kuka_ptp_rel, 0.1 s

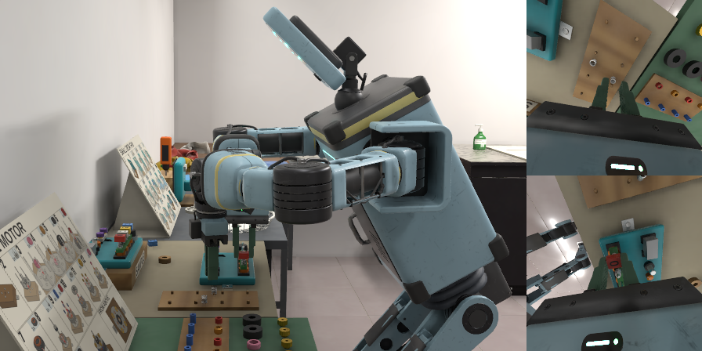R joints 117 3 -92 103 87 -88 12, 378 69 873, 0 0 -100, 100 -2 0, 24. L joints 118 51 -92 117 88 -87 -103, 453 224 876, 0 0 -100, -19 98 0, 20. Torso joints 375. Base. Camera 446 1525 1297, -8 -98 -16, -100 7 2

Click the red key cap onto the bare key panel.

R: GRIP(11.7)
L: PTP_REL {A1 -0.40, A2 -0.29, A3 -0.11, A4 -1.11, A5 -0.35, A6 0.30, A7 -0.80}
